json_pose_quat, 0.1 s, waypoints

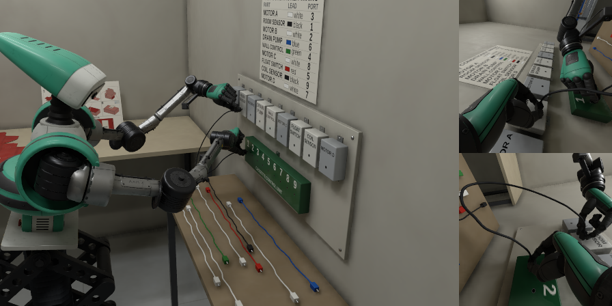R 671 199 976, 71 24 -66, -3 95 31, 1, tips 18 36 123, 16 59 125, 6 45 63, -10 43 56, -22 42 51. L 677 275 1123, 74 -37 -57, 4 86 -50, 1, tips 17 -37 124, 16 -60 125, 7 -45 63, -10 -43 56, -22 -42 51. Base. Camera 142 -1232 1522, 30 89 -34, 95 -32 1
{"right": {"position": [0.671, 0.199, 0.976], "rotation": [0.381, 0.050, 0.911, 0.152], "gripper": 0.001, "thumb": [0.018, 0.036, 0.123], "index": [0.016, 0.059, 0.125], "middle": [0.006, 0.045, 0.063], "ring": [-0.010, 0.043, 0.056], "little": [-0.022, 0.042, 0.051]}, "left": {"position": [0.677, 0.275, 1.123], "rotation": [0.395, -0.085, 0.881, -0.246], "gripper": 0.001, "thumb": [0.017, -0.037, 0.124], "index": [0.016, -0.060, 0.125], "middle": [0.007, -0.045, 0.063], "ring": [-0.010, -0.043, 0.056], "little": [-0.022, -0.042, 0.051]}, "base": [0.000, 0.000, 0.000]}

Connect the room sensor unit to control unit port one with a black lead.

{"right": {"position": [0.682, 0.194, 0.971], "rotation": [0.381, 0.044, 0.911, 0.154], "gripper": 0.000, "thumb": [0.021, 0.068, 0.108], "index": [0.023, 0.026, 0.107], "middle": [0.006, 0.045, 0.064], "ring": [-0.010, 0.042, 0.056], "little": [-0.022, 0.042, 0.050]}, "left": {"position": [0.687, 0.277, 1.117], "rotation": [0.396, -0.079, 0.881, -0.249], "gripper": 0.000, "thumb": [0.020, -0.068, 0.108], "index": [0.022, -0.029, 0.108]}}
